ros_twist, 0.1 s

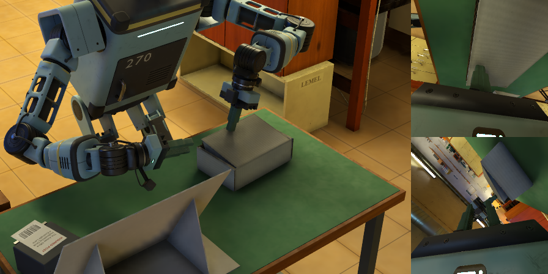R 514 -175 149, 21 97 -9, -49 2 -87, 28. L 469 23 112, 2 -34 -94, 100 5 1, 0. Base. Camera 1732 -1093 1145, -66 53 -54, 63 78 0

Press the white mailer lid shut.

right_twist: {linear: {x: 0.009, y: -0.232, z: 0.018}, angular: {x: 0.23, y: 1.29, z: -0.54}}
right_gripper: {position: 0.031}
left_twist: {linear: {x: -0.006, y: 0.002, z: -0.068}, angular: {x: 0.00, y: 0.00, z: 0.00}}
left_gripper: {position: 0.000}
cmd_vel: {linear: {x: 0.000, y: 0.000}, angular: {z: 0.00}}
